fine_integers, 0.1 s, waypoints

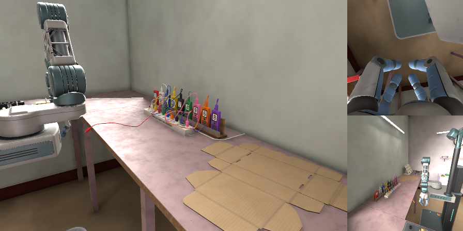R 200 261 -3, -6 2 -100, -56 83 5, 32, tips 0 -26 157, 26 0 157, 0 26 157, -26 0 157. Base. Camera 77 -921 416, 54 79 -30, 83 -56 1
20025,26118,-252,9073,-29498,-526,3231,0,-2573,15732,2601,0,15743,0,2558,15749,-2597,0,15726,0,0,0

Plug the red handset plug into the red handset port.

20746,26112,-52,9258,-29612,-669,2416,0,-2073,15532,1801,0,15443,0,1758,15449,-1797,0,15426,-83,0,5
